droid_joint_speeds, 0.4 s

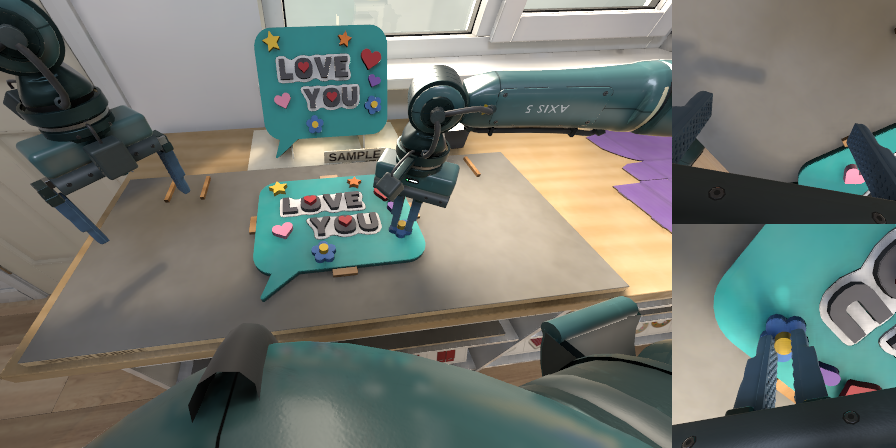R joints 104 58 -104 123 -84 85 105, 377 -225 47, 0 0 -100, 66 75 0, 13. L joints 104 42 -90 104 -78 96 -80, 441 163 127, 0 0 -100, 61 -79 0, 110. Torso joints 265. Base. Head -16 48. Camera 105 -22 391, 64 -19 -74, -28 -96 0

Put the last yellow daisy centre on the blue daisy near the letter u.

[0.00, 0.00, 0.00, 0.00, 0.00, 0.00, 0.00, 0.74, 0.00, 0.00, 0.00, 0.00, 0.00, 0.00, 0.00, 0.00, 0.000, 0.000, 0.000, 0.000, 0.00, 0.00]
